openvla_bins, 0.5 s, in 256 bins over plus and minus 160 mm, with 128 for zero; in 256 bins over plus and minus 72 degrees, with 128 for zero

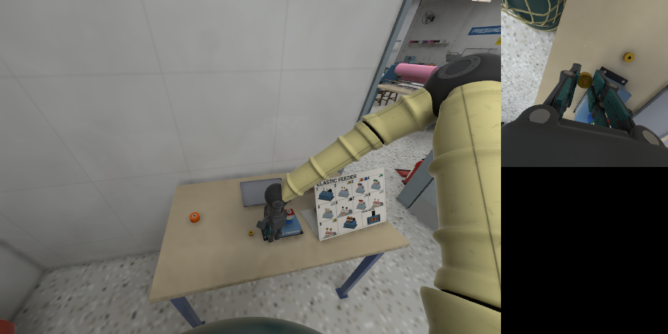R 93 286 713, 0 81 59, -37 -54 75, 24. Camera 783, 0 -81 -59

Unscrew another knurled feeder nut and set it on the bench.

118 184 153 128 184 169 27
